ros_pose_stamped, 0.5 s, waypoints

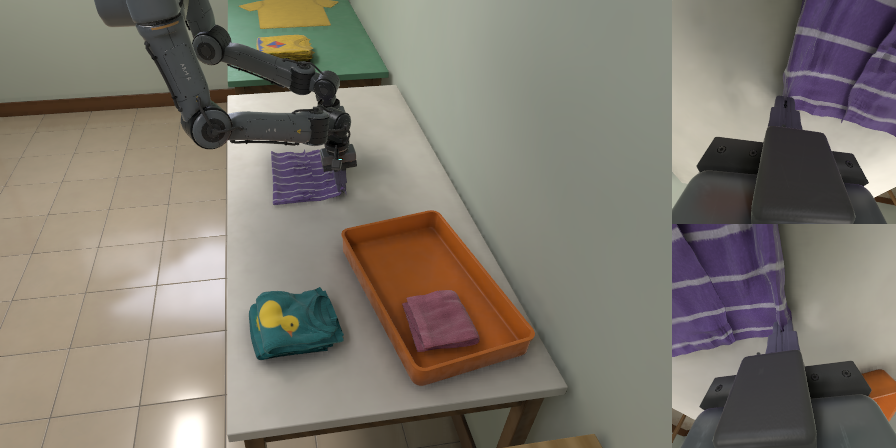R 449 -121 35, 9 0 -100, 100 0 9, 3. L 462 115 34, 9 1 -100, -100 0 -9, 3. Base. Camera 229 -1386 933, 12 77 -63, 99 -16 0
right_pose: {position: {x: 0.4495, y: -0.1211, z: 0.0349}, orientation: {x: 0.706, y: 0.707, z: 0.032, w: 0.034}}
right_gripper: {position: 0.0027}
left_pose: {position: {x: 0.4623, y: 0.1153, z: 0.0341}, orientation: {x: -0.707, y: 0.706, z: -0.031, w: 0.035}}
left_gripper: {position: 0.0027}
base: {forward: 0.0000, left: 0.0000, turn_left: 0.000}

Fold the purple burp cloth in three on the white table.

right_pose: {position: {x: 0.4338, y: -0.1209, z: 0.0659}, orientation: {x: 0.700, y: 0.701, z: 0.095, w: 0.094}}
right_gripper: {position: 0.0052}
left_pose: {position: {x: 0.4457, y: 0.1157, z: 0.0646}, orientation: {x: -0.700, y: 0.702, z: -0.092, w: 0.096}}
left_gripper: {position: 0.0052}
base: {forward: 0.0000, left: 0.0002, turn_left: 0.000}
